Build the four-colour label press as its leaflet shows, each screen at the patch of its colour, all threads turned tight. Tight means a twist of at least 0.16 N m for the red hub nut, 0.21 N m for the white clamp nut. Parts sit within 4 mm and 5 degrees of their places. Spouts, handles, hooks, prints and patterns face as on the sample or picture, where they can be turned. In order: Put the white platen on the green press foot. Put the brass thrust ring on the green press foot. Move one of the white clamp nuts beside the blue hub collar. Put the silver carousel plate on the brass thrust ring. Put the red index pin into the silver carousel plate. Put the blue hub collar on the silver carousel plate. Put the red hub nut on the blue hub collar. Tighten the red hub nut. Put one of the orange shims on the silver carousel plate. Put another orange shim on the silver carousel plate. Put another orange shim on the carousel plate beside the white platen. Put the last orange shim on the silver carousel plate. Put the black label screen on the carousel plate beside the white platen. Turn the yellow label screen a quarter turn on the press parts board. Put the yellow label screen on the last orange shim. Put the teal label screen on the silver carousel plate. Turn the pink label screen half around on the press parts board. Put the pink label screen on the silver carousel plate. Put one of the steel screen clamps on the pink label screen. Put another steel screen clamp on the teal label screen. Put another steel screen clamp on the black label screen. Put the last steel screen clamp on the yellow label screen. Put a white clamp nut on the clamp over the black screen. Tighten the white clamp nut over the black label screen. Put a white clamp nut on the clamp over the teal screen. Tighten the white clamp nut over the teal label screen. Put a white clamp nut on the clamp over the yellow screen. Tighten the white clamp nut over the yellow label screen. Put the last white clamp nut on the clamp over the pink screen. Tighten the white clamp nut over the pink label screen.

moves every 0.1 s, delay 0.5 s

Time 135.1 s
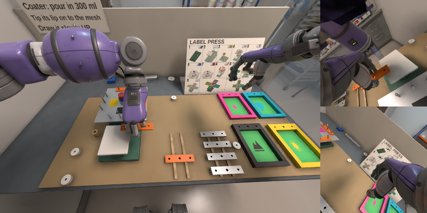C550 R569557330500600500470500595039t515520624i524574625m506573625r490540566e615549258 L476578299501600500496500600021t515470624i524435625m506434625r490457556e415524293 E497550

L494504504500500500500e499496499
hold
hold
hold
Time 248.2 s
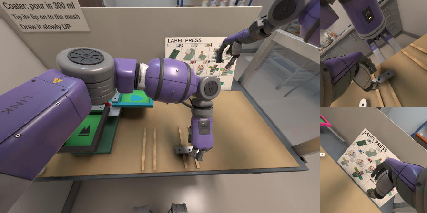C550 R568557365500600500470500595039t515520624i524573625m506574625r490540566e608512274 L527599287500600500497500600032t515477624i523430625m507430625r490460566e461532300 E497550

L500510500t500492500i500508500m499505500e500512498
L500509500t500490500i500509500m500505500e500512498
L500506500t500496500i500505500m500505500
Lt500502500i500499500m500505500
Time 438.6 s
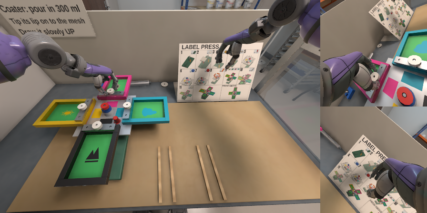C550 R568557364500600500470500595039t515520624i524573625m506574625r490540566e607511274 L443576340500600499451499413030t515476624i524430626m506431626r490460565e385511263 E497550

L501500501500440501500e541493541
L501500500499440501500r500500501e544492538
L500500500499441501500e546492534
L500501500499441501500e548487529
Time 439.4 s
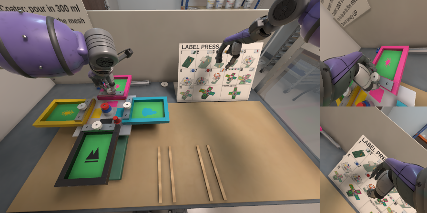C550 R568557364500600500470500595039t515520624i524573625m506574625r490540566e608511274 L443576341501600500586499449031t515476624i524430626m506430626r490460566e402513283 E497550

L499500500500496500500
hold
L500500500t500499500i500502500m500502500
L501501500500501500500t500495500i500505500m500505500
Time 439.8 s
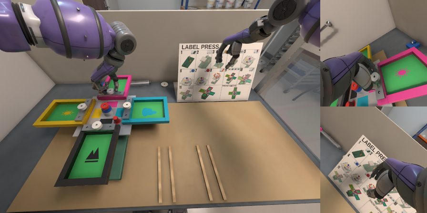C550 R568557364500600500470500595039t515520624i524573625m506574625r490540566e607511274 L443576341500600500595500530031t515476624i524430626m506430626r490460566e421508293 E497550

L500500500500502500500i500505500
L500500500500518500500t500499500i500501500m500501500e494493496
L500500500500540500500t501492498i499504499m500504498r500500498
L500500499500554499500t501484495i499508497m500508496r500500497e472484482
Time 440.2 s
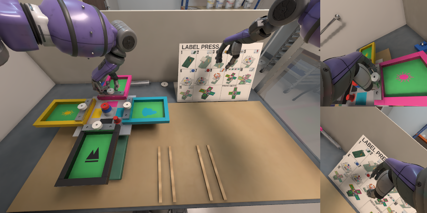C550 R568557364500600500470500595039t515520624i524573625m506574625r490540566e608512274 L443576341500600500593500538031t515476624i524430626m506430626r490460566e423508294 E498550

L500500499500559499500t501482494i499509497m500509496r500500497
L500500499500560500500t501481494i499510497m499510496r500500497e461490473
L500500499500558500500t501479493i498510497m499511496r500500497e456502470
L499500500500558499500t501479493i498511497r500500497
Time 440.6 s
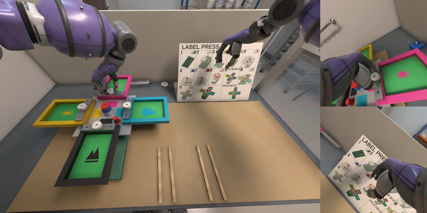C550 R568557364500600500470500595039t515520624i524573625m506574625r490540566e608511274 L443576341500600499598500521025t515473624i524434626m506433626r490460566e422507293 E498550

L499499500500559499500r500500497
L499499499500556499500r500499497
L499500500500553499500t500481494i499510497m500510497r500499497
L499500500500550499500t499483495e479509475
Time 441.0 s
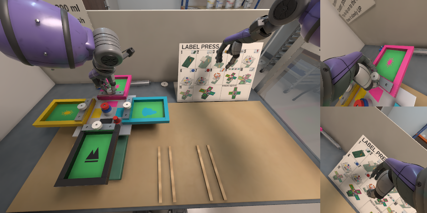C550 R568557364500600500470500595039t515520624i524573625m506574625r490540566e608512274 L443576340500600499581500441022t516471624i524435625m506434625r490460562e409502285 E498550

L499499500500543499500t499484495i498509497m500509497r500499499
L499500501500539499500t499485496i498509498r500499499
L499500501500537499500t500487496i499508498m501508497r500499499
L499499501499538499500i499507498r500499499
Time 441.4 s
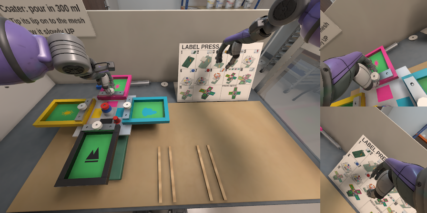C550 R568557364500600500470500595039t515520624i524573625m506574625r490540566e608511274 L443576340499600499510499400021t516471624i524435625m505434625r490459558e391507270 E497550

L499499501499539499500t500487496m500507497
L499500500500541500500t499488497m500507498
L499500500500546500500t500487497
L499500501500551500500t500485496m500508497
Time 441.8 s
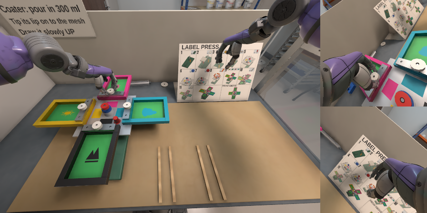C550 R568557365500600500470500595039t515520624i524573625m506574625r490540566e608512274 L443576340499600500450500414022t515472624i524435625m505434625r490458556e385511263 E497550

L500500501500556499500t500486496e532510538
L500500501500558500500m500508497
L500499501500560500500t499487496m500507497
L501499501500559500500e554502539
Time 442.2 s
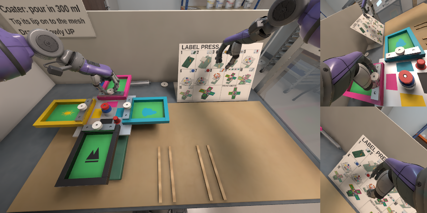C550 R568557365500600500470500595039t515520624i524573625m506574625r490540566e608512274 L443576340500600499411499455022t515472624i524435625m506434625r490457556e386517267 E497550

L501500501500561501500
L501499501500557501500t499490498i499505499m500505499
L501499501500536501500t500497500i500502500m500502500
L500499500500511502500t500501500i500499500m500499500
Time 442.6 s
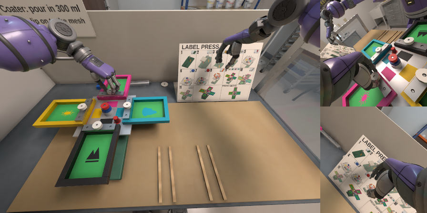C550 R568557364500600500470500595039t515520624i524573625m506574625r490540566e608511274 L443576341500600500406500533022t515472624i524435625m506434625r490457556e398522281 E498550

L498499500500479502500t500501500i500499500e484496492
L498500500500455501500t500502499i500498499m500498499
L498500500500442501500t500502500i500498500m500498500e448497471
L499500500500440501500i500498500
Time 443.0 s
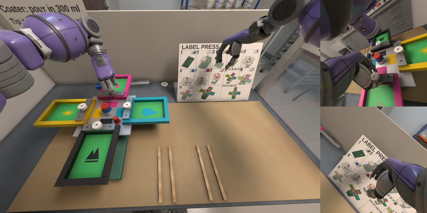C550 R568557365500600500470500595039t515520624i524573625m506574625r490540566e607511274 L443576341502600499459502591023t515472624i524435625m506434626r490457556e419524295 E498550

L499499500500440500500t500501500e448494459
L500500499500439500500
L500500499501442500500
Re500501500 L500500499501445500500m500500499e471487463
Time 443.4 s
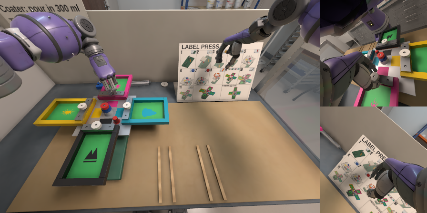C550 R568557364500600500470500595039t515520624i524573625m506574625r490540566e608511274 L443576341500600499428500570027t515474624i524432625m506431625r490457556e415523293 E497550

L500499500501450499500e481482471
L500499499501457499500e489480479
L500500500501462499500
L501500499500463500500e498489493
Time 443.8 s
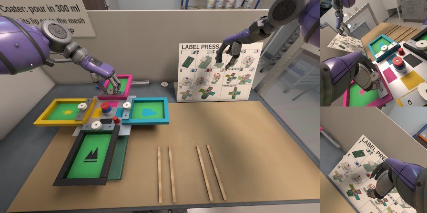C550 R568557364500600500470500595039t515520624i524573625m506574625r490540566e608512274 L443576341499600499400499491030t515475624i524430625m506430626r490457556e394521277 E497550

L501500499500463500500e498500497
L501500500500462500500r500500501e499509502
L500500501500460500500
L500500501500454500500
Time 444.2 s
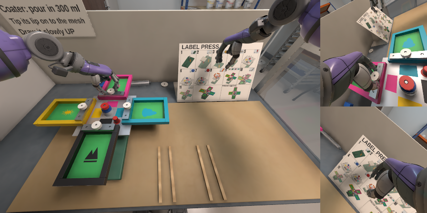C550 R568557364500600500470500595039t515520624i524573625m506574625r490540566e608512274 L443576340499600499429499430030t515475624i524430625m506430625r490457556e385514265 E497550

L501499501501449501500
L501500501501444501500r500501502e530493535
L501500501500441501500r500502504
L500500501500440501500r500502506e543493539
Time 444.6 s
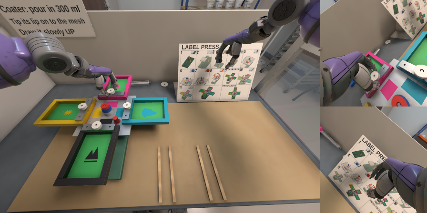C550 R568557365500600500470500595039t515520624i524573625m506574625r490540566e608512274 L443576340500600499475499403030t515475624i524430625m506430625r490457556e385514264 E497550

L501500501500440501500r500501506
L500500500499440501500t500501500e544499531
L500501500499441500500e545493526
L500500500499441501500e544488520
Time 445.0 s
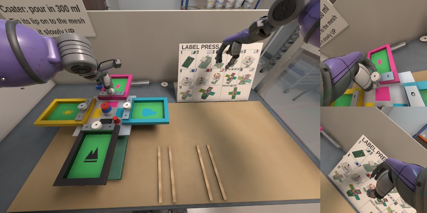C550 R568557364500600500470500595039t515520624i524573625m506574625r490540566e608511274 L443576340500600500547499412030t515475624i524430625m506430625r490458558e392512273 E497550

L501499500500448501500e540487515
L501499500500470500500
L500499501500489500500
Lr500500501
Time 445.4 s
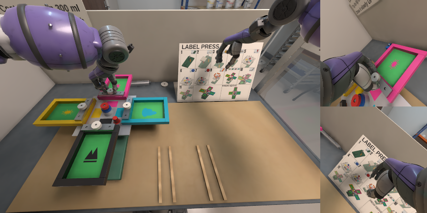C550 R568557364500600500470500595039t515520624i524573625m506574625r490540566e608511274 L443576340500600500598500479031t515476624i524430625m506430625r490460564e409511288 E497550

hold
Lt500497500i500504500m500503500r500500501
Lt500496500i500505500m500504500
L500500499500507500500i500505500m500504500
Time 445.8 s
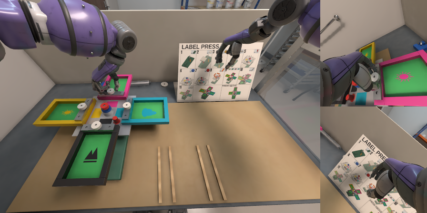C550 R568557364500600500470500595039t515520624i524573625m506574625r490540566e607512274 L443576341500600500593500537031t515477624i524430625m506430625r490459565e424507294 E497550

L500500499500528500500t500502500i499505500m500504500
L500501500500548499500t500499500i499501500m500501500e477486486
L500500499500557499500t501485497i499507498m500505498r500500499
L500500499500558499500t502472491i498513495m499511495r500500497e465487476
L500500499500559500500t502468488i498517494m499514494e457499472
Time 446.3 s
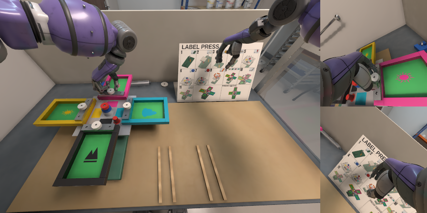C550 R568557364500600500470500595039t515520624i524573625m506574625r490540566e608512274 L443576341500600499593500537027t515475624i524434625m506433625r490460566e424507294 E497550

L499500499500558500500r500500497
L499500500500558499500t502469488i497519493m500515494r500500497
L499500500500557499500
L499500499500556499500t501471488i497518493m500514494r500500497e461523464
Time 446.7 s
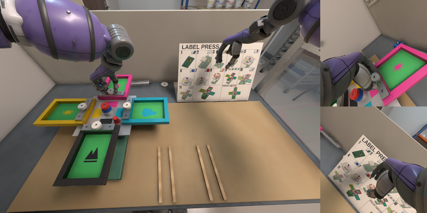C550 R568557364500600500470500595039t515520624i524573625m506574625r490540566e608512274 L443576341500600499598500481024t516474624i524436626m506435625r490460565e416503289 E498550

L499500499500553499500t501472490i497517494m499513495
L498500500500548499500t500474491i497516495m499513495r500499497
L498500500500542499500t500476491m500512495
L498500500500539499500t499477492r500499498e495506494
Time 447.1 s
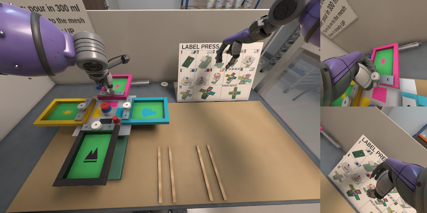C550 R568557364500600500470500595039t515520624i524573625m506574625r490540566e608512274 L443576340500600499551499414021t517472624i525436625m506436624r490459561e398504276 E498550

L498500500499538499500t499478492i497516494m500511495r500499499
L498500500499537499500t498479493i497516495r500499499e499523506
Re500499500 L499500500499539499500t497480493i497515495m500510496e502533511
L498500500499545499500e510532519
